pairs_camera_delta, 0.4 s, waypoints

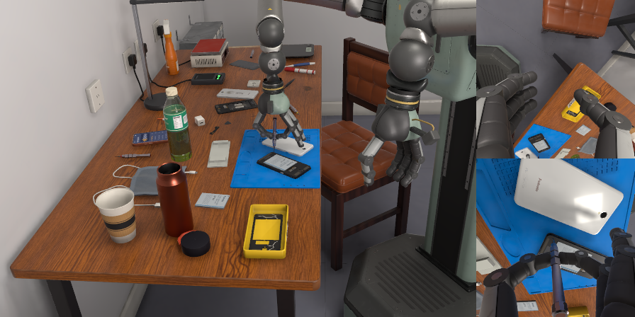R 109 -59 1523, 6 91 42, 97 5 -26, 5, tips 0 -13 129, 23 81 144, 0 10 131, -23 81 144. L 289 34 1012, -8 90 42, -91 10 -40, 52, tips 0 36 145, 23 -34 146, 0 -34 146, -23 -34 146. Base. Camera 770, -8 -87 -49

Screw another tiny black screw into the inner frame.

R: position x=-2 y=+3 z=-2 rotation rx=+4.6 ry=+48.3 rz=+27.5 grip=-5 thumb thumb_x=+0 thumb_y=+22 thumb_z=-17 index index_x=+0 index_y=+1 index_z=+0 middle middle_x=+0 middle_y=-33 middle_z=-33 ring ring_x=+0 ring_y=+1 ring_z=+0 | L: position x=+0 y=+0 z=+0 grip=-1 thumb thumb_x=+0 thumb_y=+0 thumb_z=+0 index index_x=+0 index_y=+0 index_z=+0 middle middle_x=+0 middle_y=+0 middle_z=+0 ring ring_x=+0 ring_y=+0 ring_z=+0 | base forward=+0 left=+0 turn_left=+0.0
